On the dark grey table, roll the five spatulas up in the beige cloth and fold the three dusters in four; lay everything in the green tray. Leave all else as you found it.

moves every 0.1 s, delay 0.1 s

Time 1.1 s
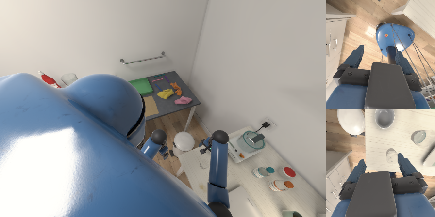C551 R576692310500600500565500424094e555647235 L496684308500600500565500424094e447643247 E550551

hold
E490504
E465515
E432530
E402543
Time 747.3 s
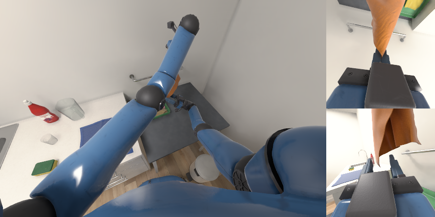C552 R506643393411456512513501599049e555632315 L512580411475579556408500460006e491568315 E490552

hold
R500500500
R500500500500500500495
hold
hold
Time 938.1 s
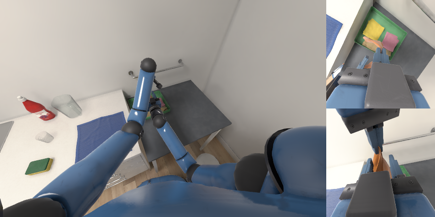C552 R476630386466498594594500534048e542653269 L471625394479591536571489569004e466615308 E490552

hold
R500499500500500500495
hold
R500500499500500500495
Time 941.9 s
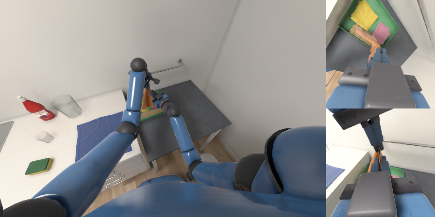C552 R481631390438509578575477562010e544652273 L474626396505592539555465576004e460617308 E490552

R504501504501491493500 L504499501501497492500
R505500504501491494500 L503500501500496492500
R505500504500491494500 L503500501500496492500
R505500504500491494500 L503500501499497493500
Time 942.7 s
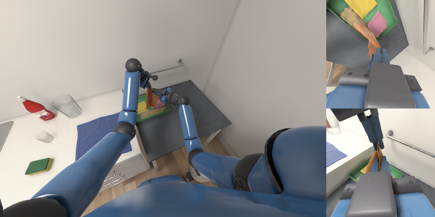C552 R485631394421521558549465580010e545649286 L477626397521590539537456582004e456618308 E490552

R504500504499492495500 L504499500498497494500
R504501504500492495500 L503499500498496494500
R503501504500492495500 L503500500498496494500
R503501504499493495500 L503500500498496494500
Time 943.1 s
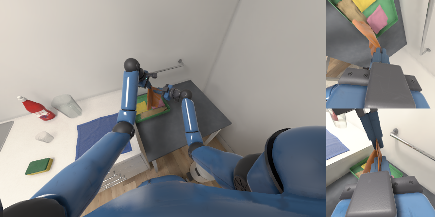C552 R487632396417528548536462585010e546646294 L478626397527589537528456585004e455617309 E490552

R503500503499493495500 L503499500498496495500
R503500503500494495500 L503499499498496495500
R503500503500494495500 L503499499498496495500
R502500503500494495500 L502499500498497495500
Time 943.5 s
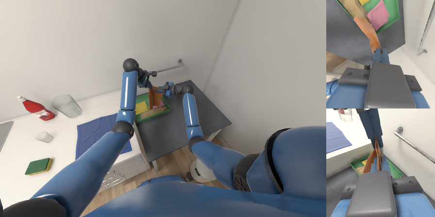C552 R488632397415535539524460588010e547642300 L480626397531588536519457588004e454617309 E490552

R502500503500495495500 L502499500499497495500
R502500502500495496500 L503499500499496495500
R502500502499495496500 L503499499499497496500
R501500502499496496500 L502499499499497497500
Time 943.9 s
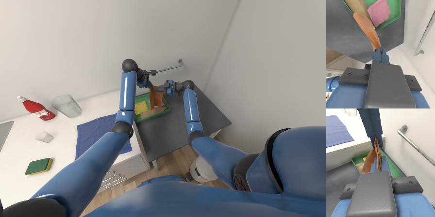C552 R489632399414540531514459590010e547639306 L481625397536586536512458590004e453618309 E490552

R501500502500496497500 L502500499499497496500
R501500501500496497500 L502500499499498496500
R501500501500497497500 L502499499499498497500
hold
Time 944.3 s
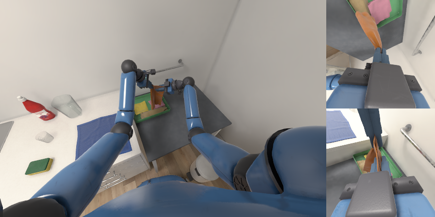C552 R489632399415545526506459591010e547636310 L482625397539585536506459591004e453618308 E490552

hold
hold
hold
hold
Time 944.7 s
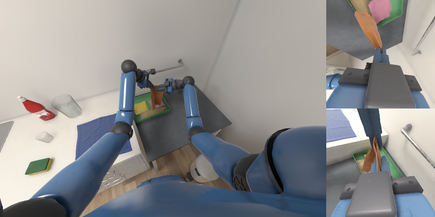C552 R490632400415546525505459591010e547635311 L482625397539585536505459591004e453618308 E490552

hold
hold
hold
hold
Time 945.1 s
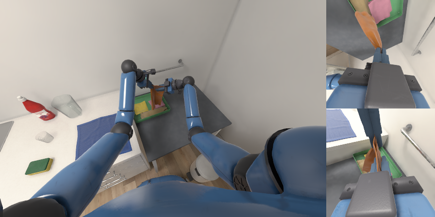C552 R490632400415546525505459591010e547635311 L482625397539585536505459591004e453618308 E490552

hold
hold
R502500500500501498500
R503500500500502495500
R504500499499503493500
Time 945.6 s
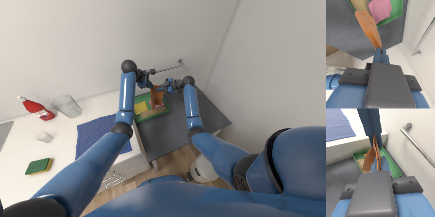C552 R490633400416547526505459591010e547635311 L482625397539585536505459591004e453618308 E490552

R505500499499504492500
R506500499500504491500
R506500499500504490500
R505500500499504490500
